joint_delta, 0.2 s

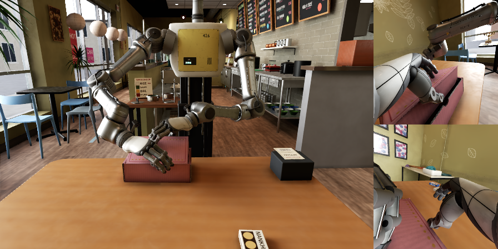R joints 38 44 -47 78 120 -29 -39, 692 -159 839, 2 62 -78, 76 50 42, 64, tips 12 12 134, 25 93 136, 7 93 135, -11 93 131. L joints 24 10 -55 98 25 -33 31, 527 -190 867, -3 -62 -78, -72 56 -41, 56, tips 12 -13 134, 24 -90 135, 7 -81 133, -11 -91 131. Torso joints 791. Base. Camera 1420 -93 1193, -96 2 -28, 2 100 0

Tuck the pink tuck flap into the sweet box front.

R498499500500500502499507t499493500i500499500m500500500r500500500 L502501498491505502497486t501494500i500500500m498499501r500500500
